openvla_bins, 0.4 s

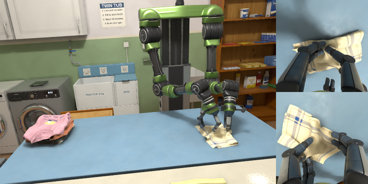R 394 197 1104, 2 94 35, -71 -23 67, 48, tips 0 -33 145, 12 32 147, -12 32 146. L 511 203 1122, 6 95 31, -37 31 -88, 0, tips 0 14 143, 12 2 145, -12 1 144. Base. Camera 1458, -6 -95 -31

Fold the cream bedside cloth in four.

129 132 129 128 128 128 97 128 128 128 128 128 128 128 128 128 131 133 130 128 128 128 0 128 128 128 128 128 128 128 128 128 128 128 128
